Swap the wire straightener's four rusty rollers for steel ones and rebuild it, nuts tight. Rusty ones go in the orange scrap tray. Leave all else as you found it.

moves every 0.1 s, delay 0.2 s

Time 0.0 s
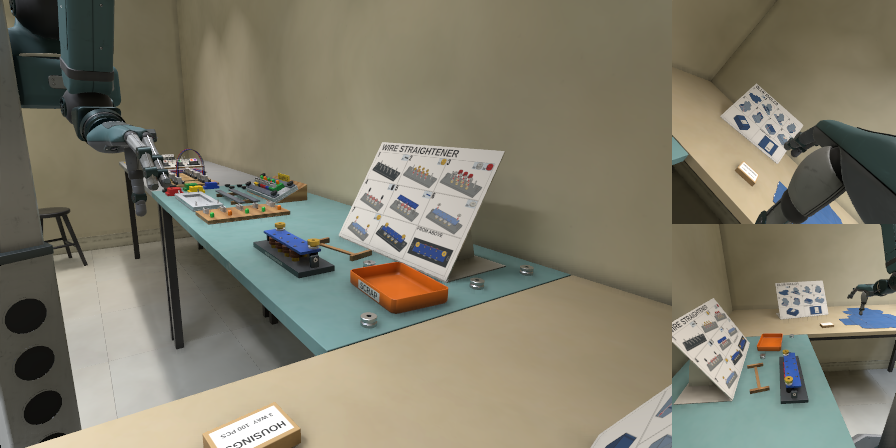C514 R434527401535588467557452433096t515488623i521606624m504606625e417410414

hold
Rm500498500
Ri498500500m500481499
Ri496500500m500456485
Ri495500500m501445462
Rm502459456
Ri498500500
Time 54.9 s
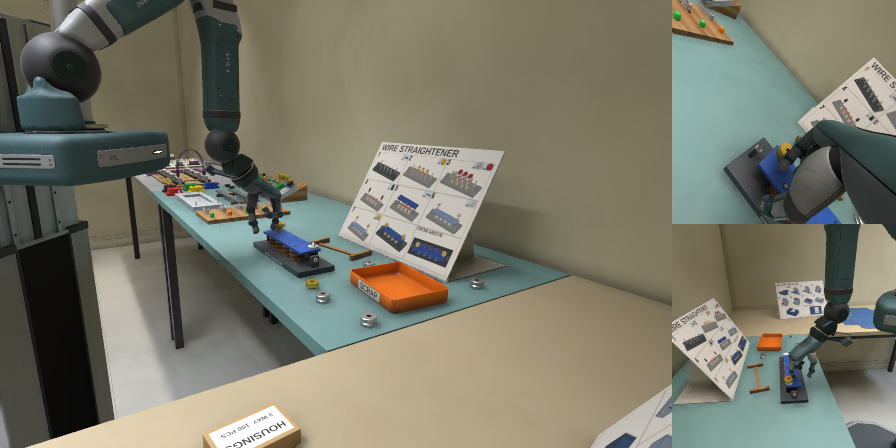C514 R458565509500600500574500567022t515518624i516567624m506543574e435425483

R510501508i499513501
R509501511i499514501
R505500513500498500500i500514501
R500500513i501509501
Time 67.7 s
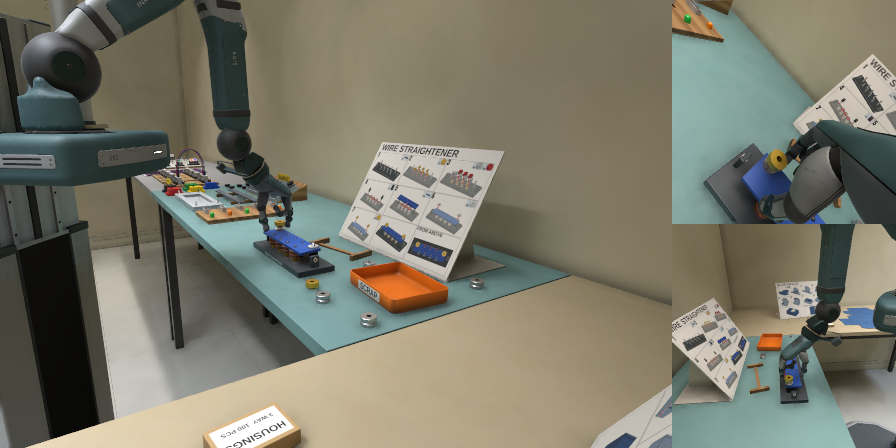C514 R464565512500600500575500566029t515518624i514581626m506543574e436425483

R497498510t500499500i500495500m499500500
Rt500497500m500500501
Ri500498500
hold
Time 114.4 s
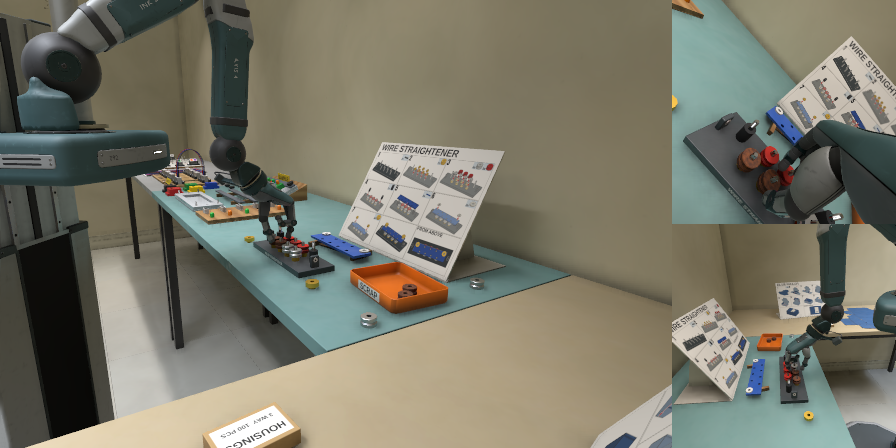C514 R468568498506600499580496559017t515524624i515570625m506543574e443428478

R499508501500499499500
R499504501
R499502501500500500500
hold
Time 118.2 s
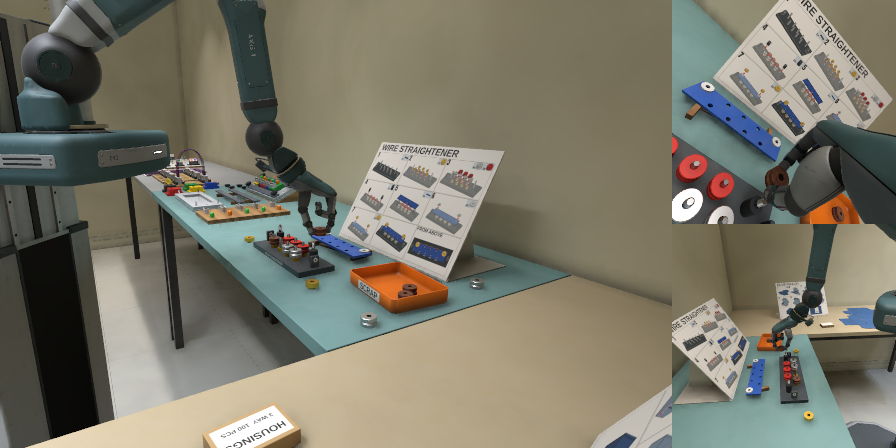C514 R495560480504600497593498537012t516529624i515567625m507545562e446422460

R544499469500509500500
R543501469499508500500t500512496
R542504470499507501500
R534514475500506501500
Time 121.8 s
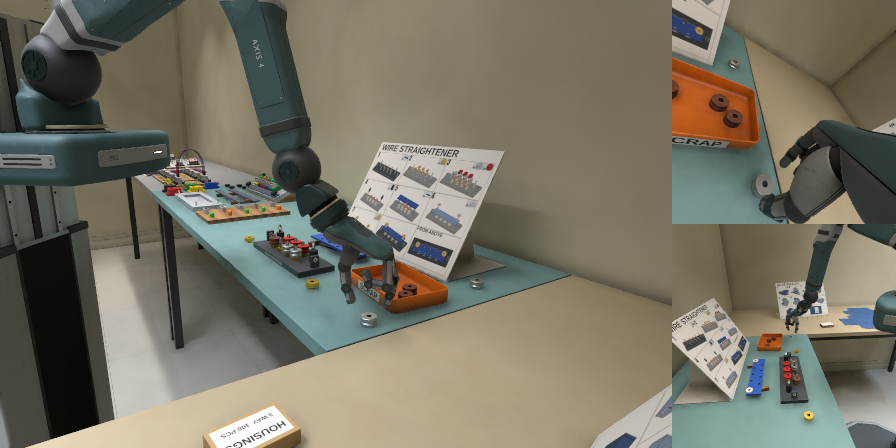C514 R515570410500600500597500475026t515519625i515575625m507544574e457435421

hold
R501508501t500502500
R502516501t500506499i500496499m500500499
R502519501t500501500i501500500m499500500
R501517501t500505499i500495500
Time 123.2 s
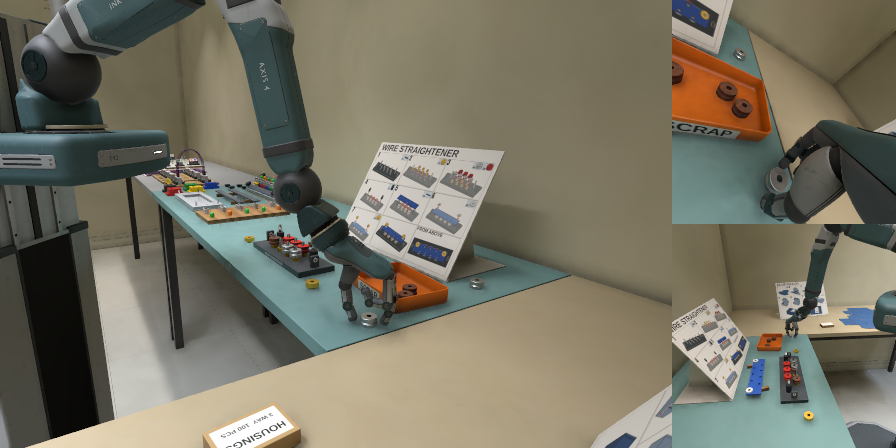C514 R515578411500600500597500475022t515521624i515572626m506544574e460442421

Rt500506500i500493500
Rt500501499i500497499
Rt501506498i501494498m500500499
Rt501511497i502489497m500500497
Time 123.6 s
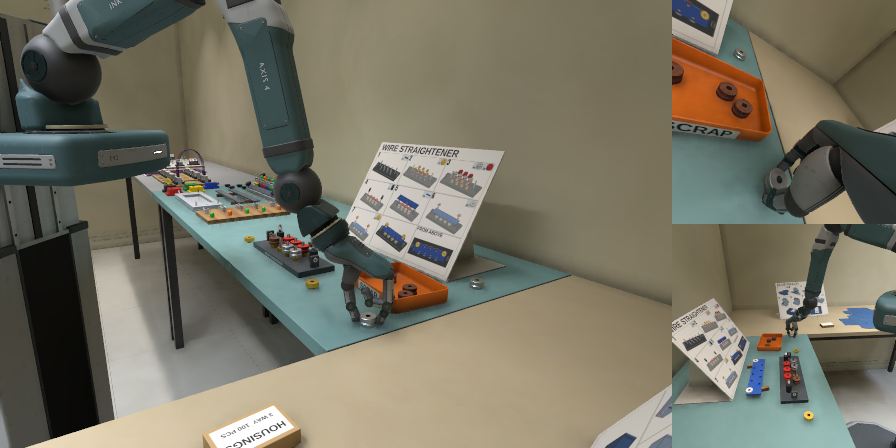C514 R515578411500600500597500475014t515526625i515566626m506544574e460442421

R500499500t501515496i502486496
R500491500m500500497
R499482500t500512497i501489496m500500497
R498471502500499500500t501508499i501492498m500500497
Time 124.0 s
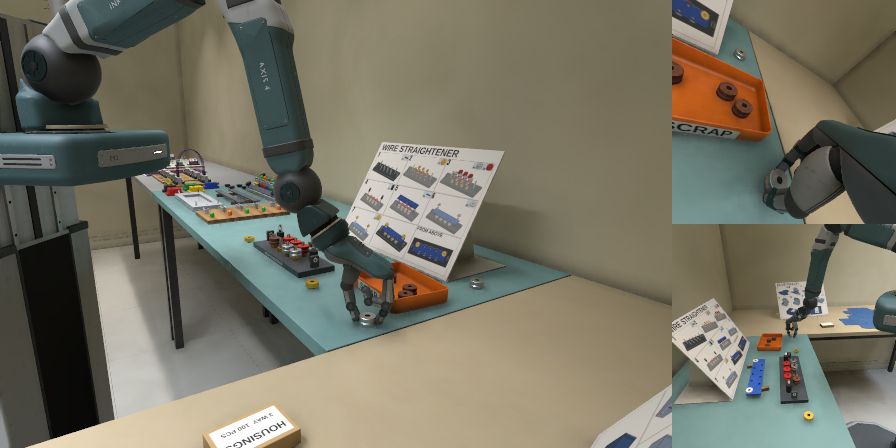C514 R515578411500600500597500475012t515527624i516564626m507544572e460442421

R497464506t501506499i501494499m500500497
R491465517500497500500t501507499i501493499m500500497
R485472528500494500500t500509498i501491498m500500497
R480484537500492501500t500510498i501490497m500500497
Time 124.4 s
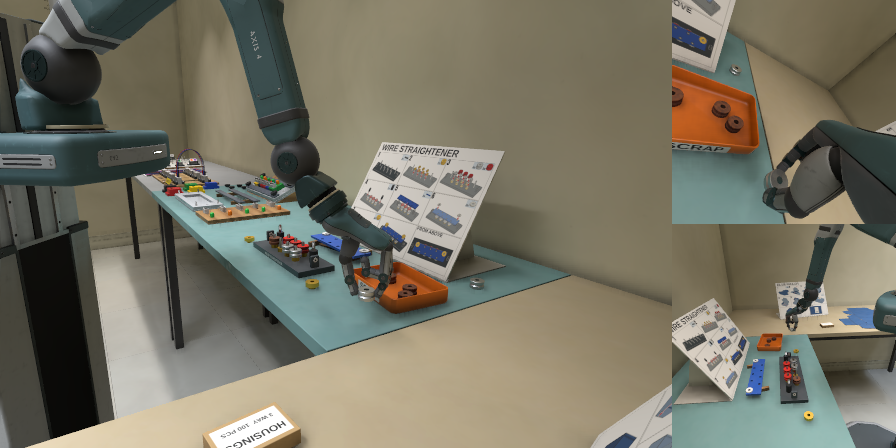C514 R514565412500600500597500476013t515526624i515565626m507544568e455432422

R476494544500491501500t501512497i502488496m500500497
R475499547500490500500t501513497i502487496
R475500548500489500500t502515496i502487496m500501498
R474500548500489500500
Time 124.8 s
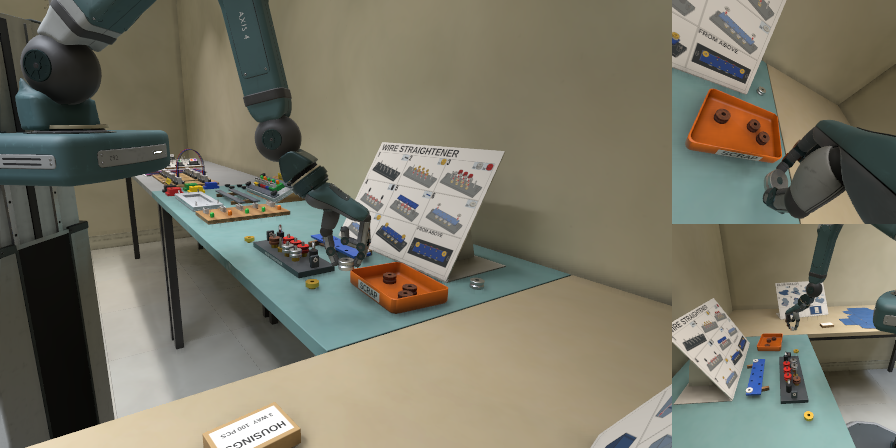C514 R505559429500600500599500488013t515526624i516564625m507544564e450423431

R474500548501488501500
R474500549501488501500
R475500549501487500500
R475500549500486500500
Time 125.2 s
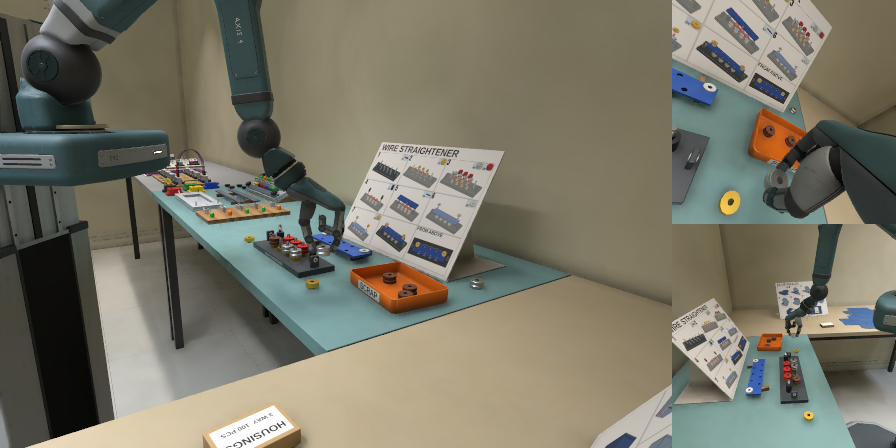C514 R495559448500600499600500505013t515527624i516564625m507545563e448421441

R474500549500486500500
R474500549501486500500
R474500549501486500500
R473500549501485501500
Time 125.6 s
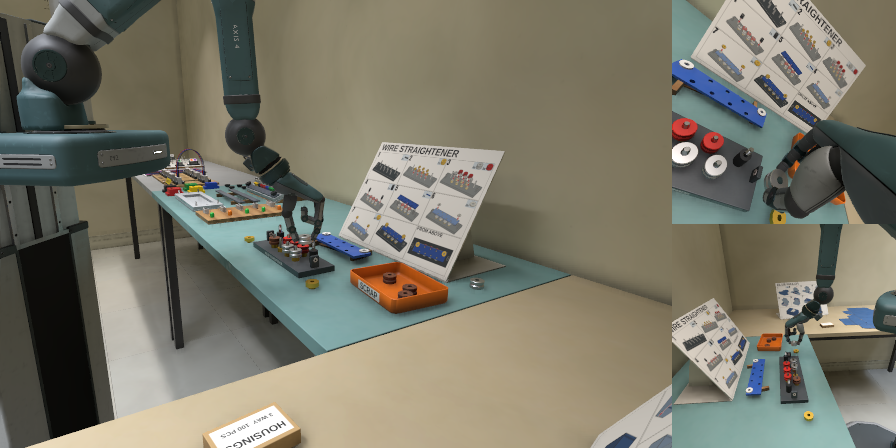C514 R484559468500600499597500525013t515527624i516564626m507545563e445419453

R473500549500485501500
R475501547500485500500
R477504543501487500500
R484510530501491500500
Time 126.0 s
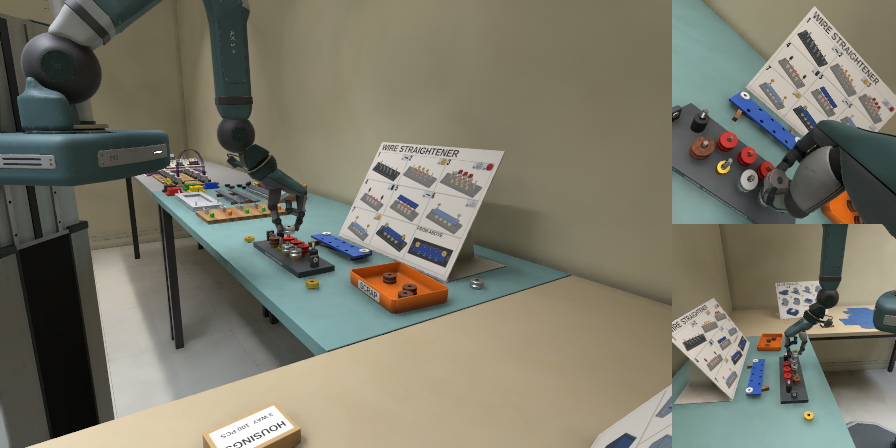C514 R475559485500600499590500543013t515527624i516564626m507545563e441419465

R491514516
R496511507
hold
R499500501500500500500t501510498i501491498
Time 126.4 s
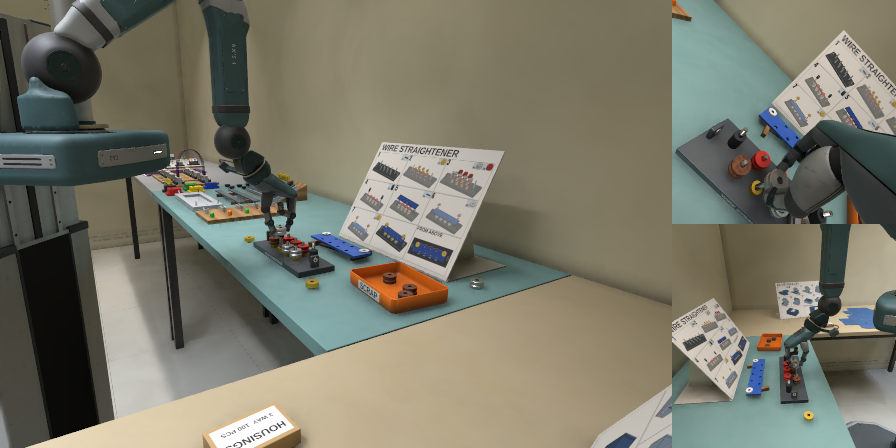C514 R468564498500600500583500555013t515527624i516564626m507545563e440423474

Rt500506499i500494499
Rm500500501
R501502501i501493498
R501504501m500499502
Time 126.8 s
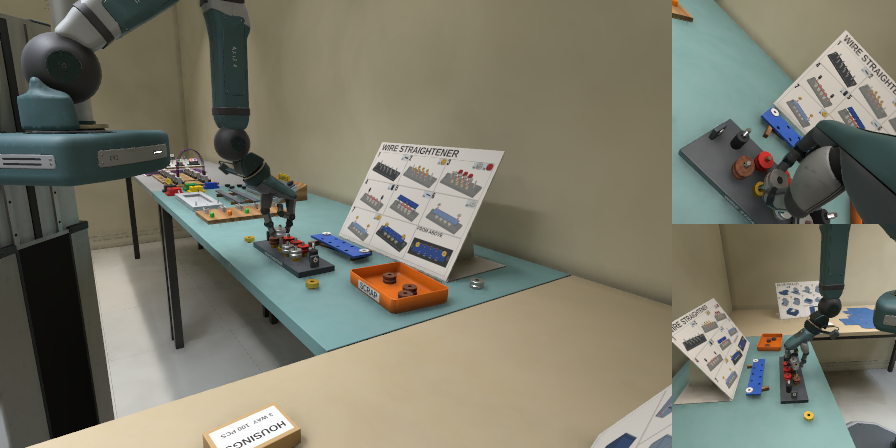C514 R468564499500600500583500555013t515527624i515565626m507545563e440424475

R500505501
R500506500
R500506500
R500505500
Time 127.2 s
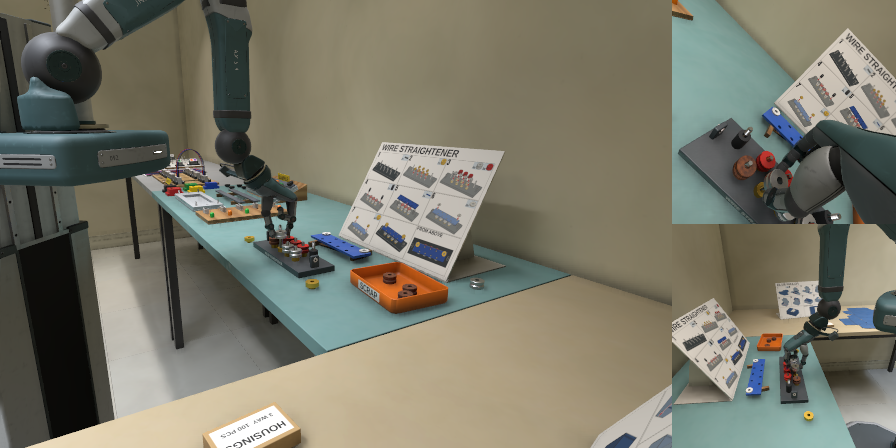C514 R468565499500600500583500555013t515526625i515564626m507544565e441425476

R500505500
R499506500
R500506500
R500505500t501509498i501492498
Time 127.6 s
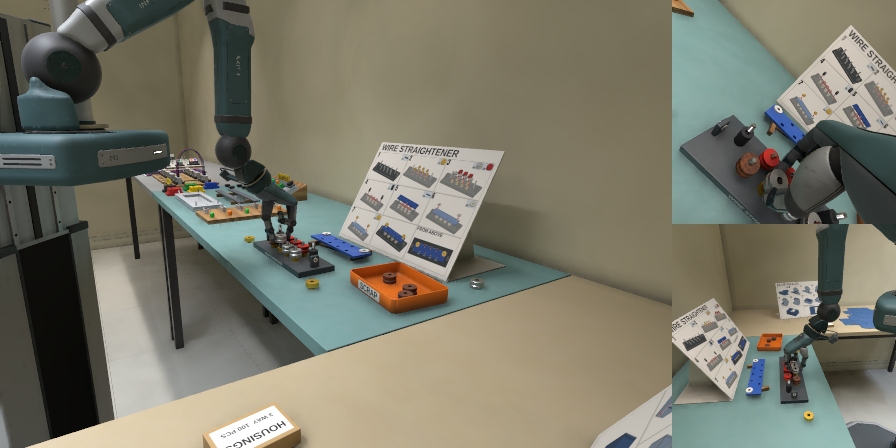C514 R468568499500600500583500555013t515526625i515564626m507544565e442427477

R500505500t501511497i501490497m500501499
R500505500t501512497i501489497
R500505500t502513497i502488497m500501498
Rt501514496i502487496
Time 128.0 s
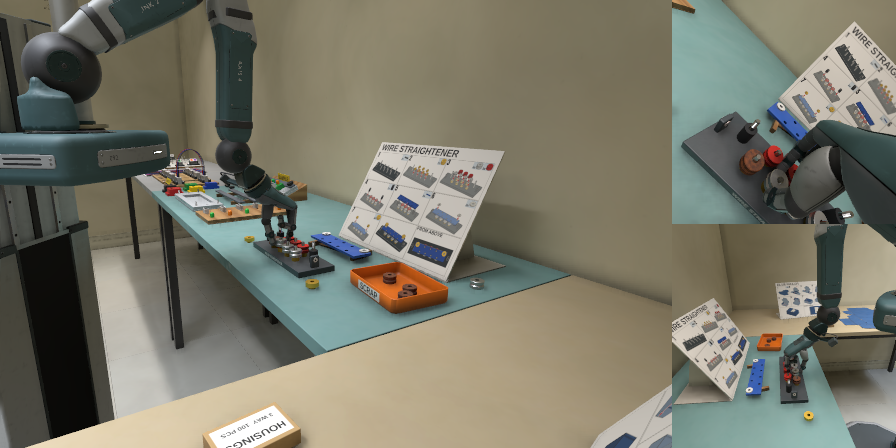C514 R468571499500600500583500555013t515527624i515564626m507545564e444430478

R500502500
hold
hold
Rt501510498i502490498
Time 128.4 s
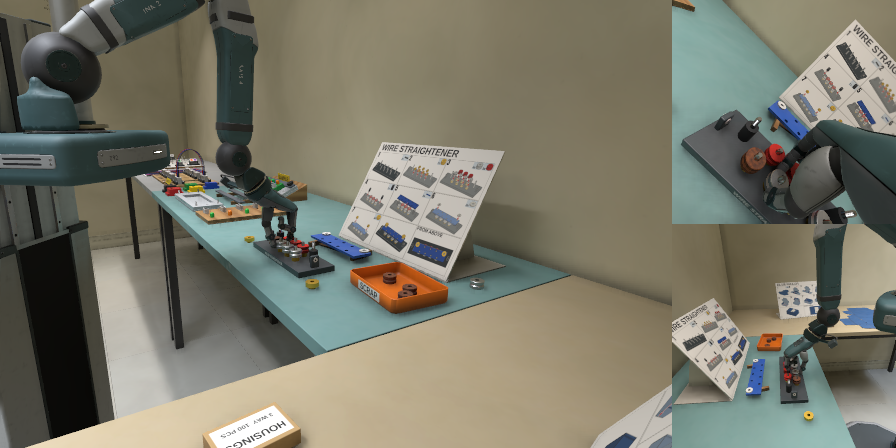C514 R468572499500600500583500555013t515527624i515564625m507545563e445431479

Rt500504499i500497499
Rt500499500i500501500
R499500500t500497500i500503500
R500494500t500497500i500503500
R499487501499499500500
R497481505499497499500i500502500
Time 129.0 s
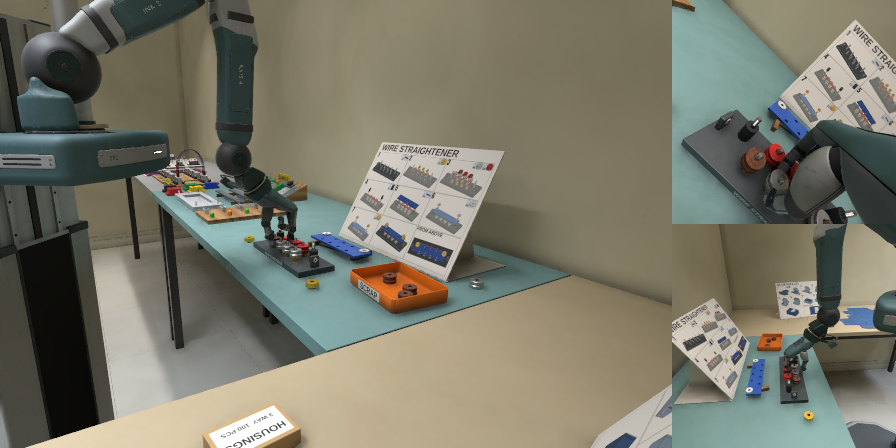C514 R468572499500600500583500555016t515525624i515565626m507545563e445431479

R493481509500494498500t500501500i500502500m500500501
R489488515500491496500t500501500i500502500m500499505
R486496518500489495500m500499506
R489504515500491496500m500500506
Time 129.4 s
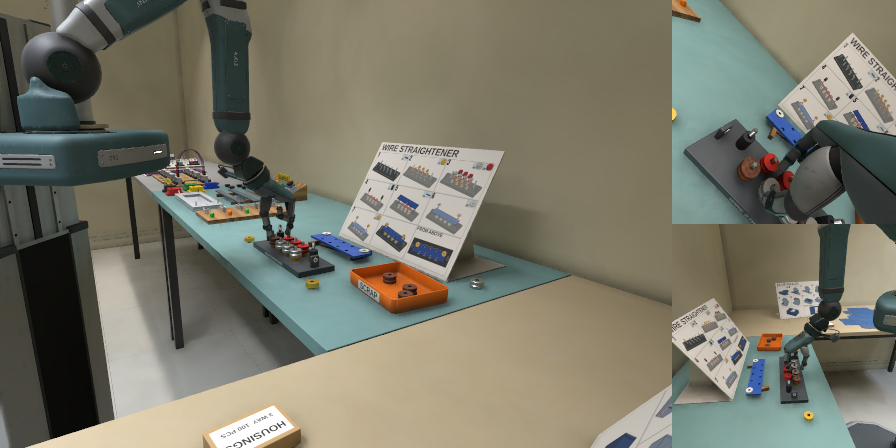C514 R467565501502600499581499559019t515523624i515568626m507545563e440425477

R493509509500495498500m499501504
R496507504m499500502
Rm500500502
Rm500500502
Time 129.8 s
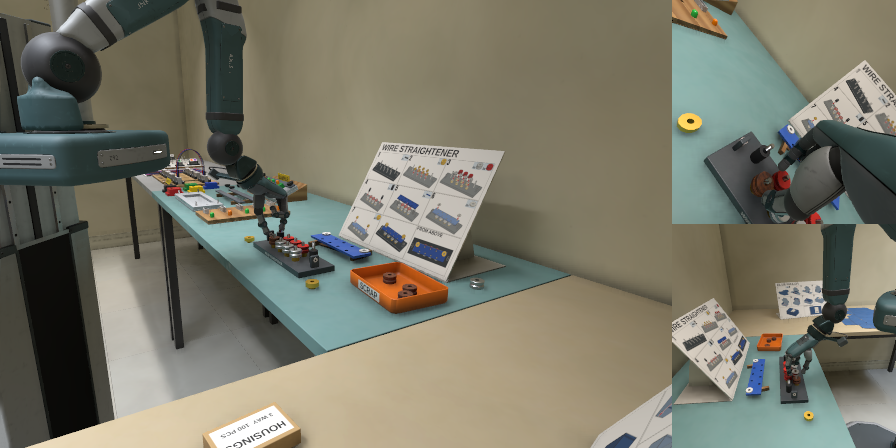C514 R463566506507600499573495568018t515524624i515570626m507545570e438427482

Rm500500502
R500501500m500500502
R500504500
R501507500
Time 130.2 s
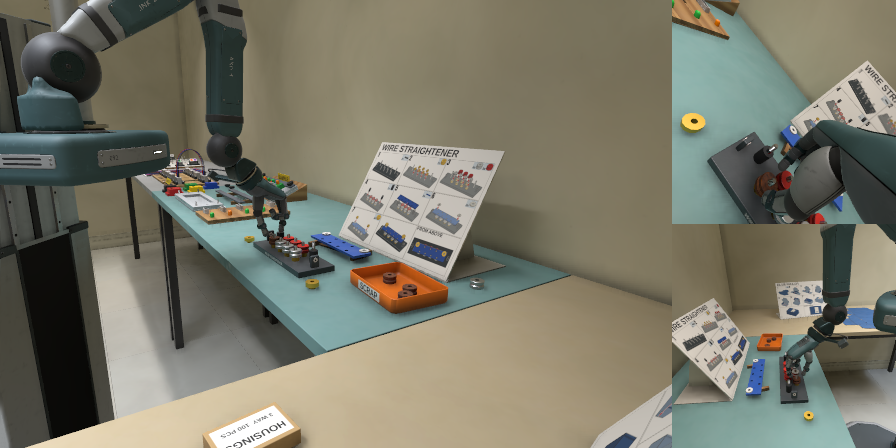C514 R463567507507600500573495568018t515524624i515570626m506544572e438427483

R501510501m500499501
R500512500
R499510500
R500507500
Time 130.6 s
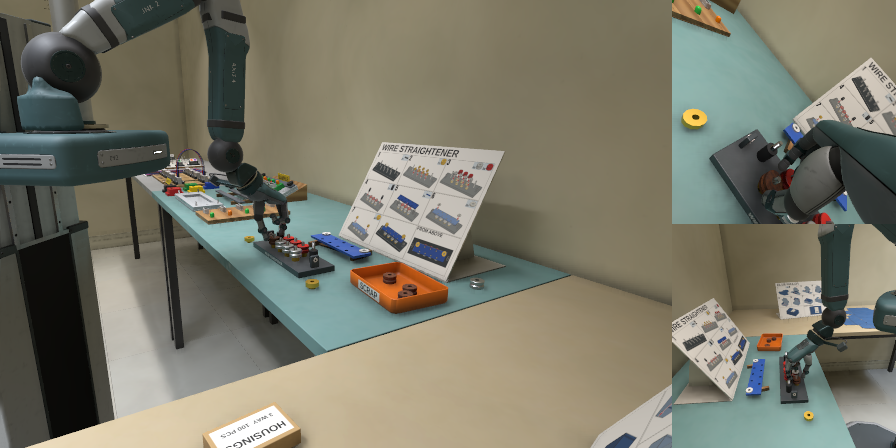C514 R463569507507600500573495568018t515524624i515570626m506544573e440430484

R500504500
hold
hold
hold
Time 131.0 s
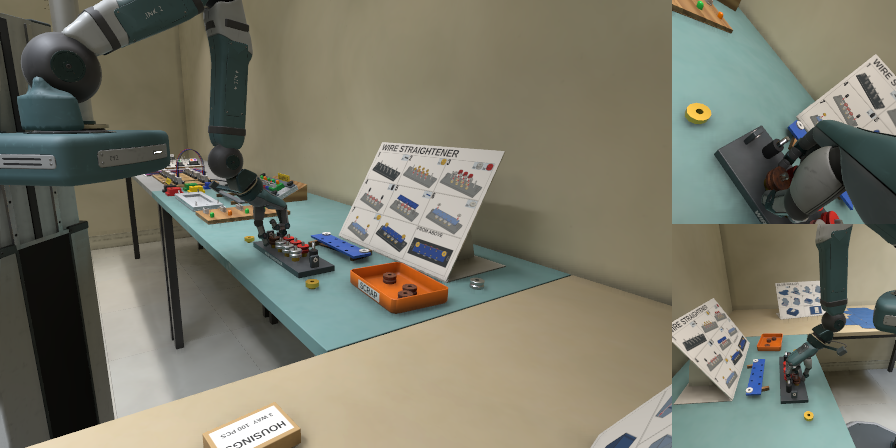C514 R463573507507600500573495568018t515524624i515570626m506543574e441433485

Rt500505500i500494500
hold
Rt500505500i500494500
Rt500500499i500497499
Rt501509498i502489497m500500499
Rt501518494i503480493m500500497
Rt502524492i504475490
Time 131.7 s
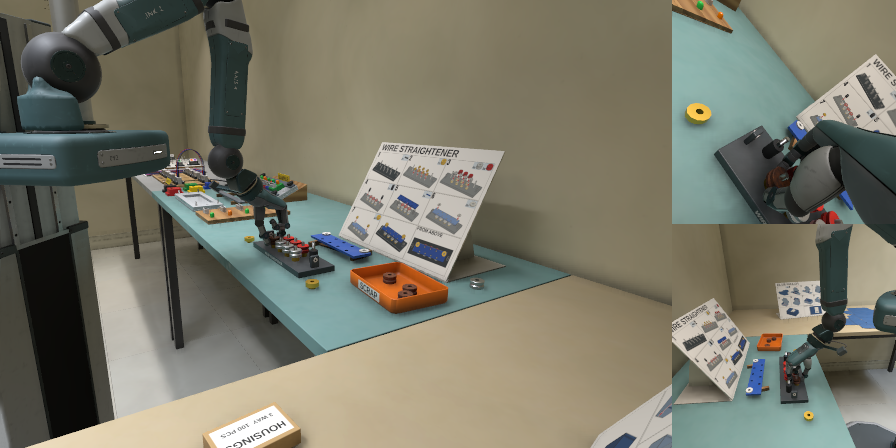C514 R463573507507600500573495568013t515527624i515566626m506543574e442433485

Rm500500497
R500499499m500500497
R500497499i504476491m500500497
R500494499m500500497
R500491499
R500487499t502523492m500500497
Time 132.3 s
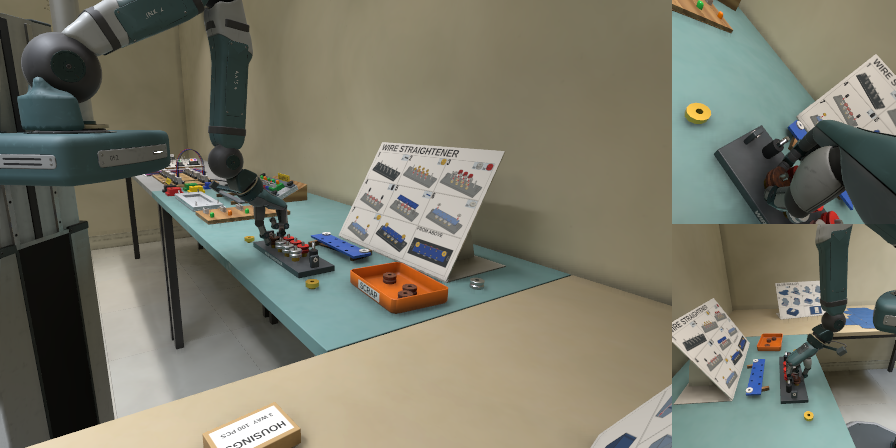C514 R463573507507600500573495568010t515529624i515565625m507544569e441433485

R500484499
R500480500m500500497
R500478500
R500481499
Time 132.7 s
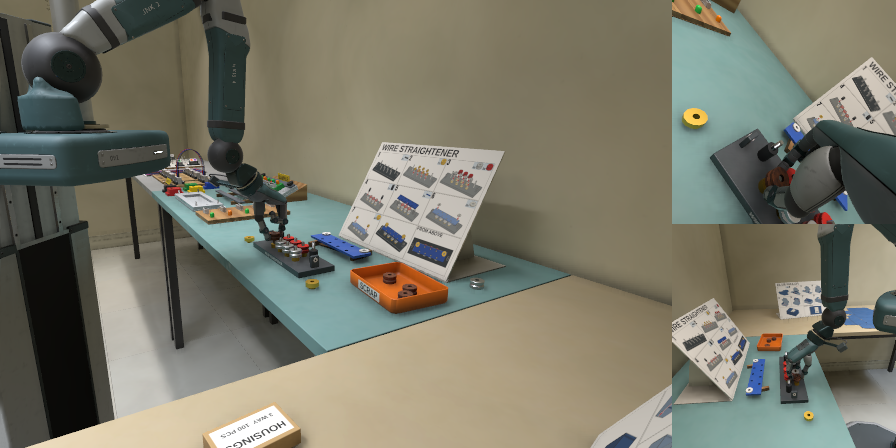C514 R463569507507600500573495568010t516529624i515565625m507544566e439429484

Rm500501499
R500501500
hold
hold
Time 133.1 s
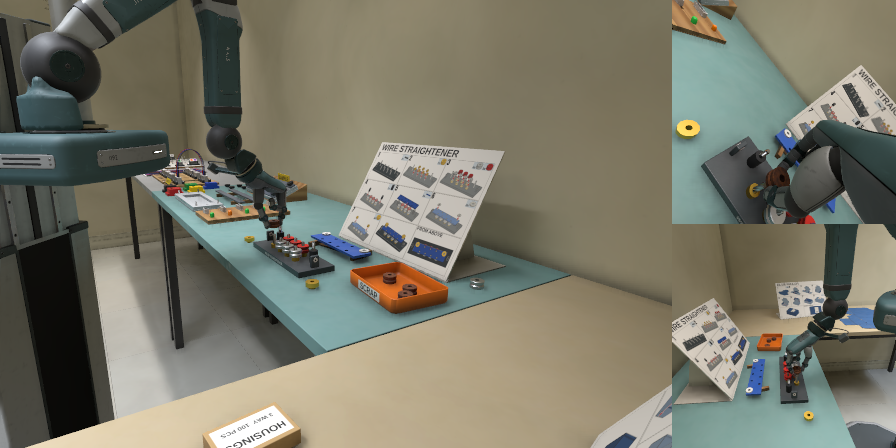C514 R463562507507600500573495568011t516529624i515565625m507544564e436423480

R504494496500501500500t501520494i504479493
R510490491500503500500t501518495i503481494
R521492481499507500500t501516495i503483494
R531496472499511501500t501515496i502484495
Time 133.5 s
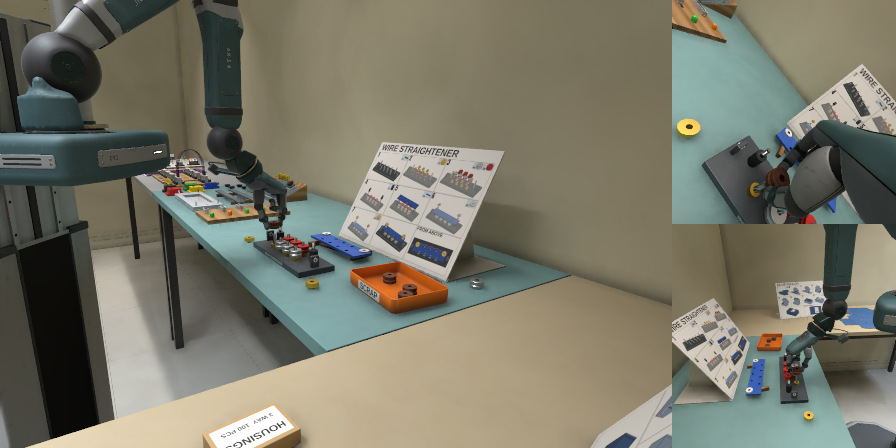C514 R464562506507600500573495568011t516529624i515565625m507544563e436423480

R538499466499513501500t501515496i503485496
R540500464500514500500t501514496
R540499463500514500500i502486496
R540499462499513501500t500513497
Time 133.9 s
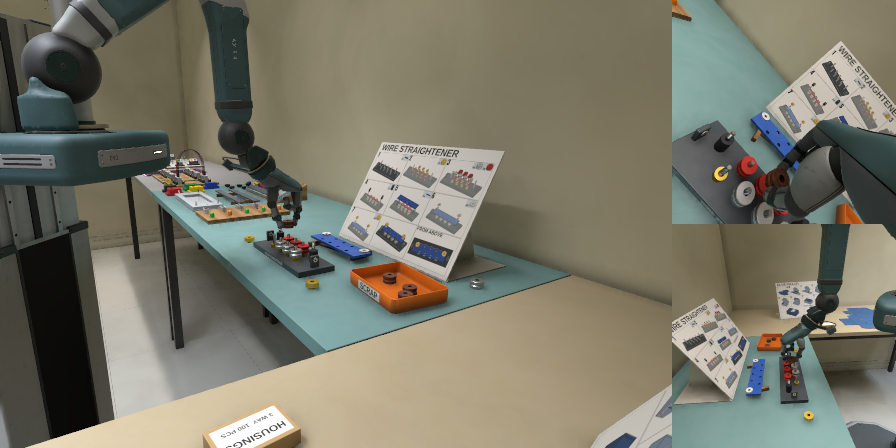C514 R475560496506600498582497557012t515528624i515565625m507544563e439421471

R541500462499512501500
R541500462499512500500t501513497i502487496
R541499461499511500500
R540499461499511500500
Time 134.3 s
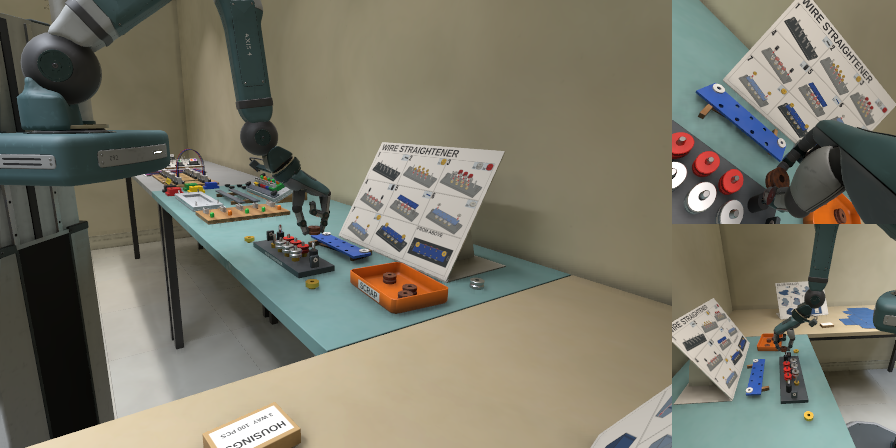C514 R491560481504600496592498540012t515528624i515565625m507544563e446422461

R540500462500510500500
R540500462500510500500
R540500462499509501500
R538503464499508501500
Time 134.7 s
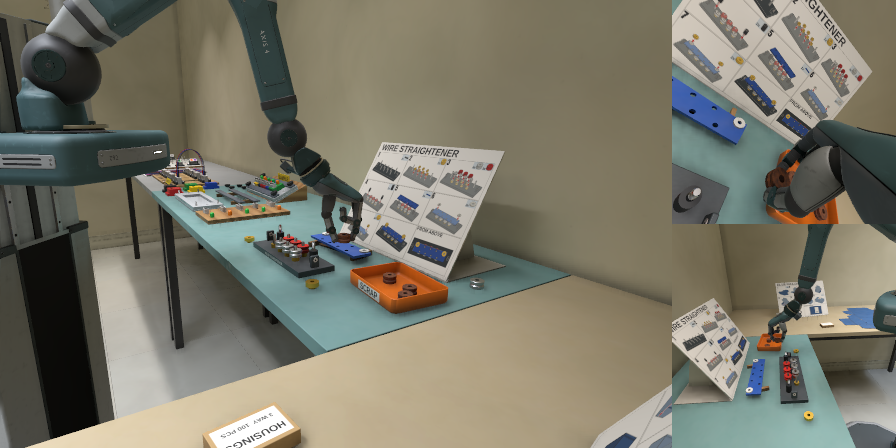C514 R508560465502600495597499525012t515528624i515564625m507544563e451425451

R531514470500507500500
R522525478500505500500
R512531487
R505532494
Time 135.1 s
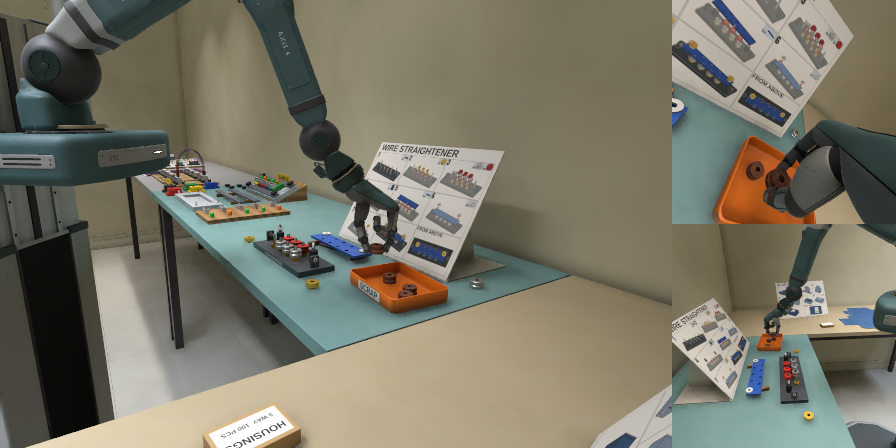C514 R523562451500600495599500513012t515528624i515564625m507545563e456431444

R500526498500500499500
R500518500t501510497i501491497
R499509500t500503499i500497499
Rt500499500i500501500
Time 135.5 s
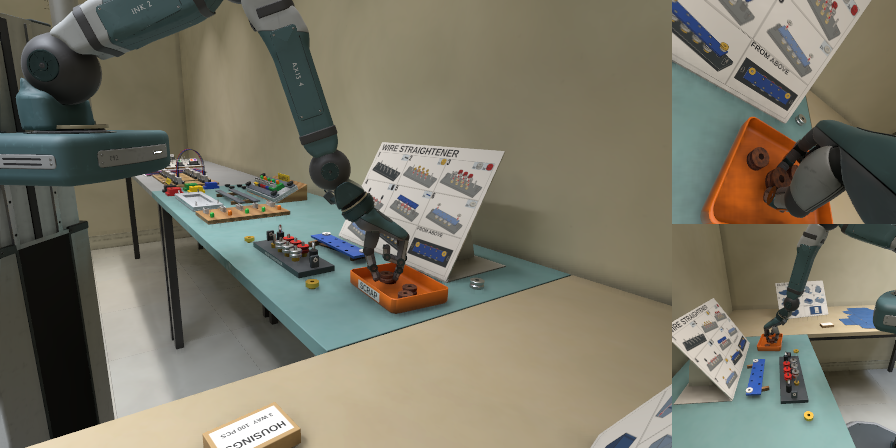C514 R527575447500600495599501510012t515528624i515564625m507545563e463442442

R500500500t500497500i500503500
Rt500495500i500504500
hold
Rt500498500i500503500m500499503
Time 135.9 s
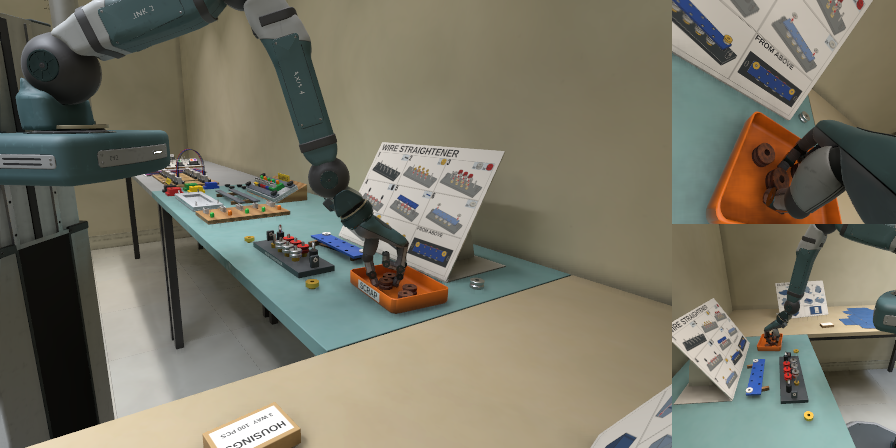C514 R527578447500600495599500510015t515526624i515567625m507545563e464444442

R499498500t500499500i500503500m500500506
R500492500m500499507
R500483500m499500506
R501473500m499500505
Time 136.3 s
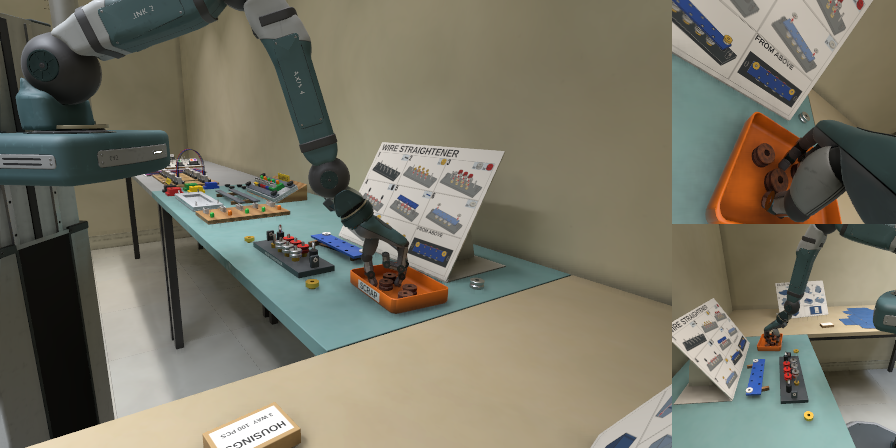C514 R527577447500600495599500510020t515522624i515571625m507544566e464443442

R505466500t500496500i500503500m500500502
R516467501m500500502
R529473502501501500500m500500502
R541485504502502501500
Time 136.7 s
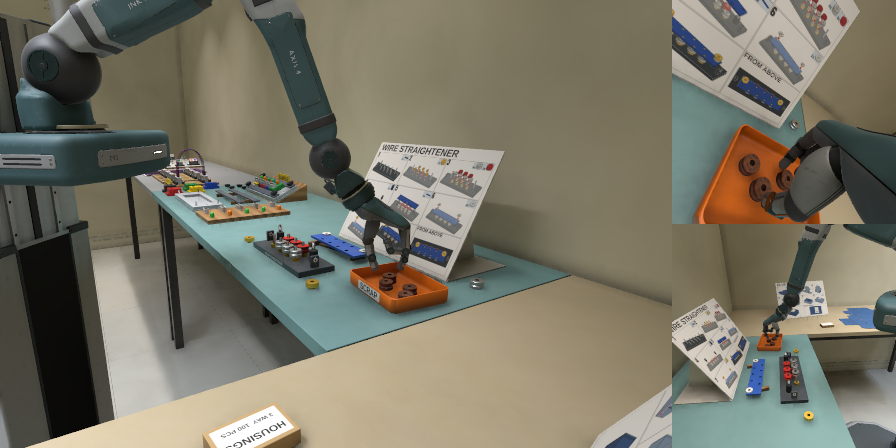C514 R528567447501600495599500510022t515521624i515573625m506543572e459436442

R547495505502502501500
R550499505502502500500
R550499504502502499500
R550500504502502499500
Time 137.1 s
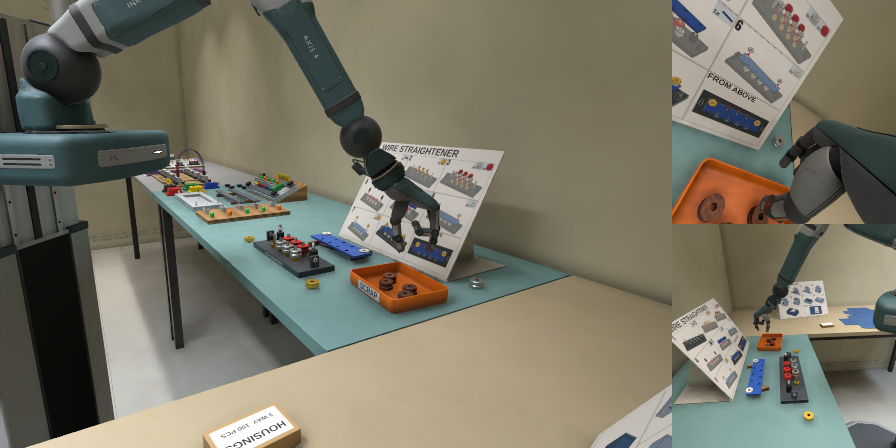C514 R543560449499600497600501508026t515518624i515575625m506543574e461438442

R548504504502502499500
R539514503
R528523502501501499500
R515525501
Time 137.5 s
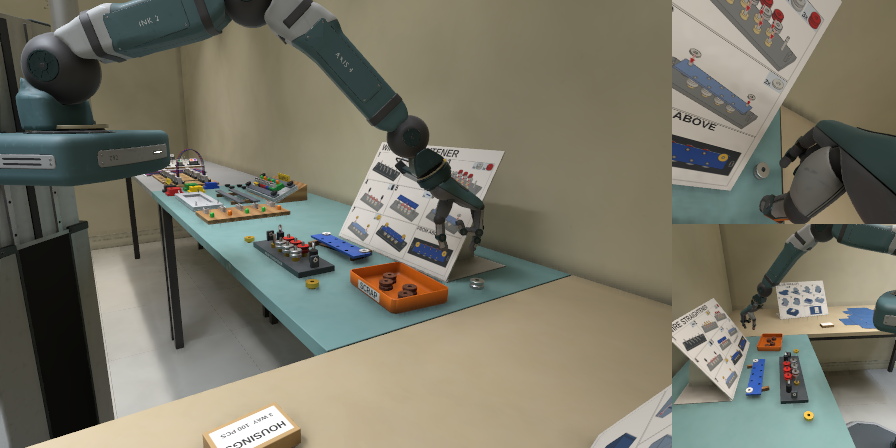C514 R565560450499600499600501505026t515518624i515575625m506543574e467452443

R506521501
R501511500
R500504500
hold
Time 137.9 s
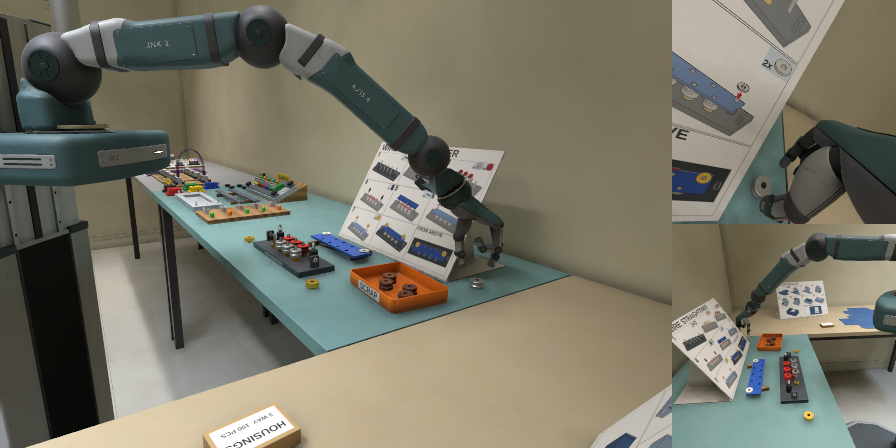C514 R572569451499600500600501504026t515518624i515575625m506543574e471467443

hold
R500508500t500502500i500499500
R501516499t501506499i501495499m500500499
R501520499t500501500i500499500m500501500
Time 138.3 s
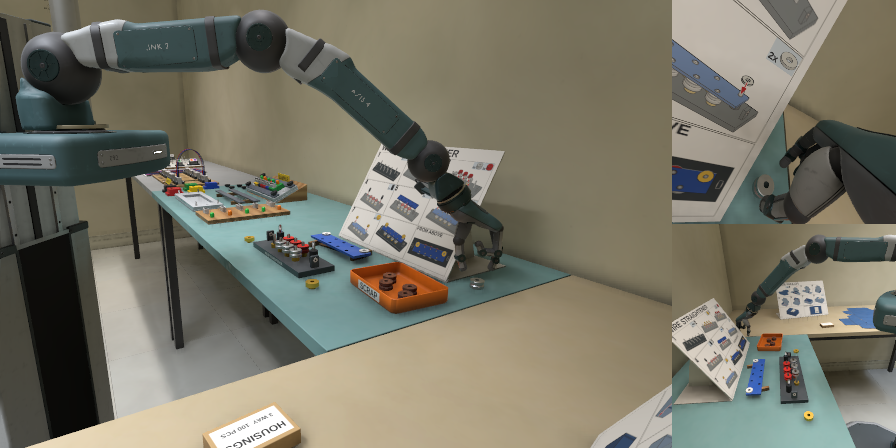C514 R572570451500600500600500504026t515518624i515575625m506543574e471468443

R501517500m500500501
R500510500m500500501
R499504500
hold
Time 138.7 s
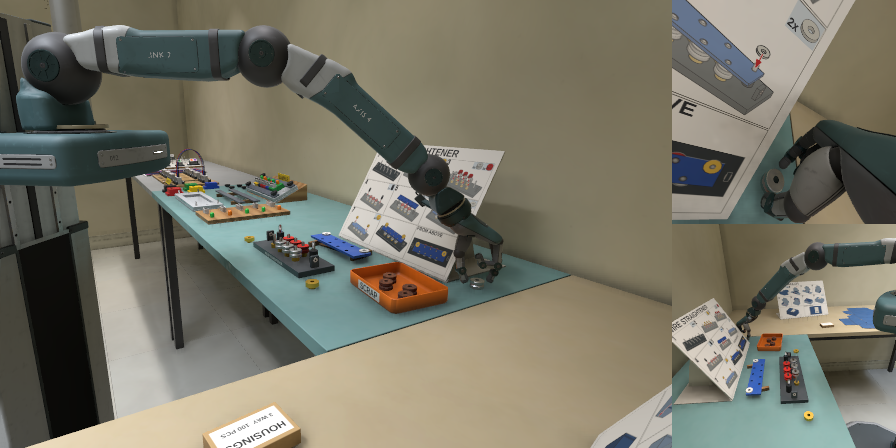C514 R573577451500600500600500504023t515521624i515574625m506544574e471475443

hold
Rt500505500i500495500
hold
Rt500505500i500495500
Rt500504500i500495500
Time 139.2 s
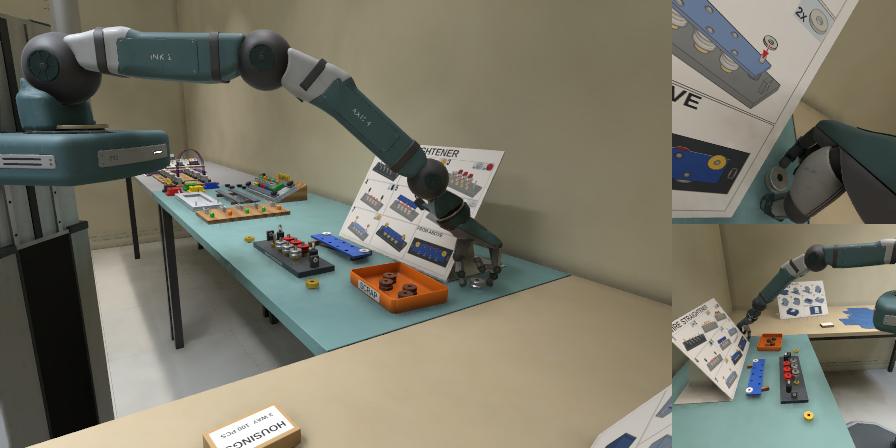C514 R573578451500600500600500504023t515521624i515573625m506543575e471476443

Rt500504500i500495500
Rt500504500i500495500
Rt500504500i500499500
Rt500503499i500495499m500500499
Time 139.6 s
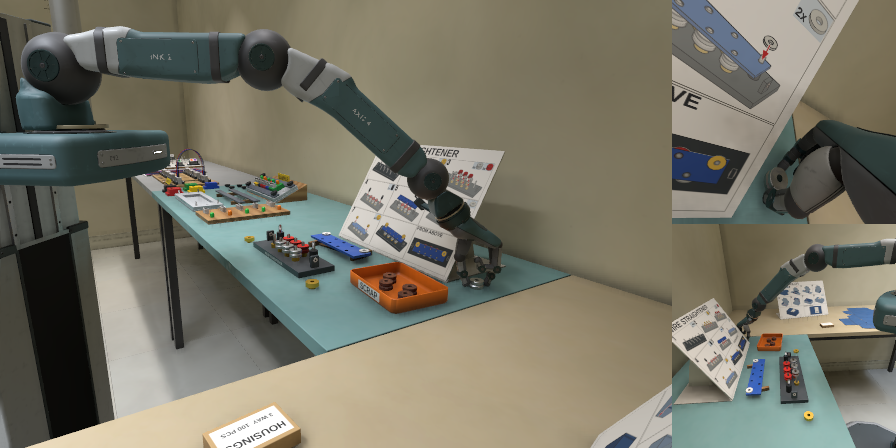C514 R573578451500600500600500504014t515526624i515567626m506543575e471476443

Rt501508498i501490497m500500497
Rt501512497i502485496
R500498500t501512497i502487496m500500497
R500491500t501514496i502487496m500500497
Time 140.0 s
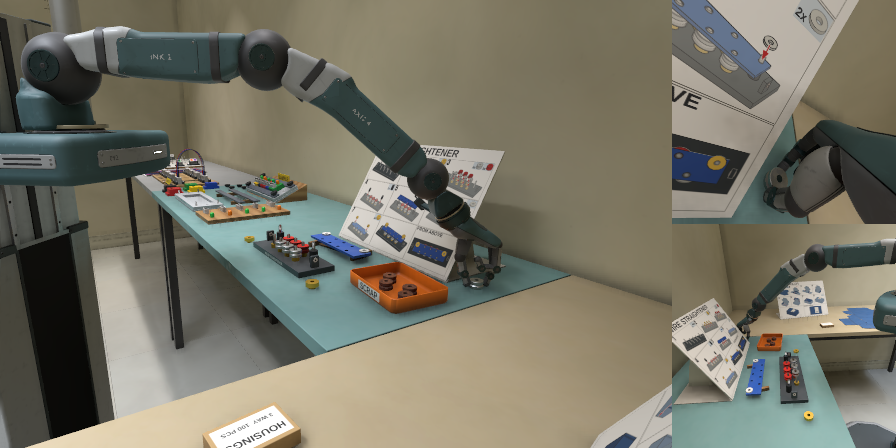C514 R573578451500600500600500504012t515528624i515565625m506544573e471476443

R500481500m500500497
R498470500m500500497
R495462500
R483462502t501513497m500500497
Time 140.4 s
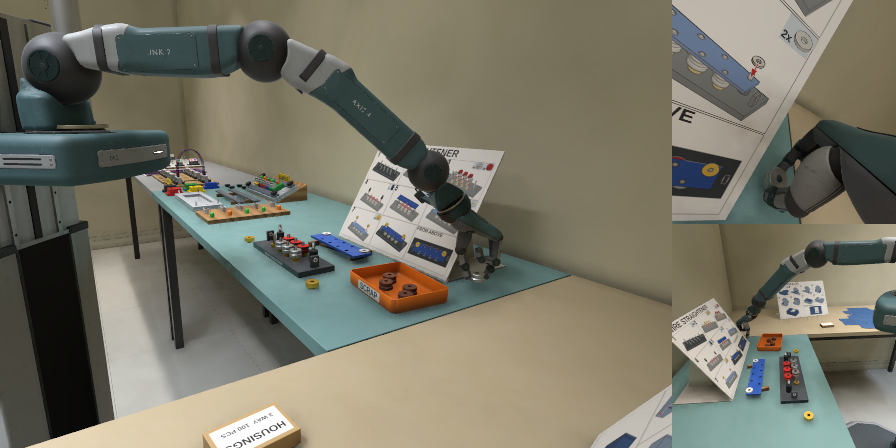C514 R573573451500600500600500504011t515528624i515565625m506544569e471472443

R470467504500499501500
R459477506500498501500m500500497
R451488509500498501500
R448494514500497501500m500501497
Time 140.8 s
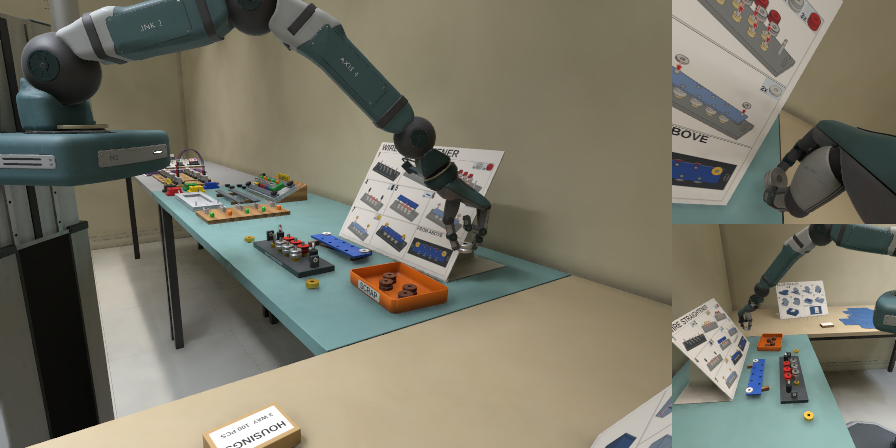C514 R564558452500600500600500505011t515528624i515565625m506544566e467453443

R448496518500496501500
R449498521500495501500
R450500523500495501500
R452501526500494501500
